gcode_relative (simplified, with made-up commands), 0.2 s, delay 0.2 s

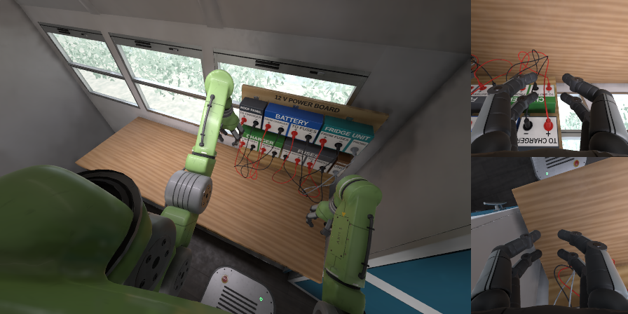R 414 -178 222, 1 0 -100, 24 97 0, 26, tips 19 -21 147, 18 21 147, -18 21 147, -18 -21 146. L 553 255 385, 19 0 -98, 3 100 0, 39, tips 18 27 146, 18 -27 147, -18 -27 147, -18 27 146. Base. Camera 104 31 852, 59 26 -76, 40 -92 0

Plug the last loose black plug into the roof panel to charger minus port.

T1 G91 G1 X0.0 Y0.0 Z0.0 A0.0 B0.0 C0.0 S26.2
T2 G91 G1 X-20.0 Y26.9 Z-8.7 A0.0 B0.0 C0.0 S59.9
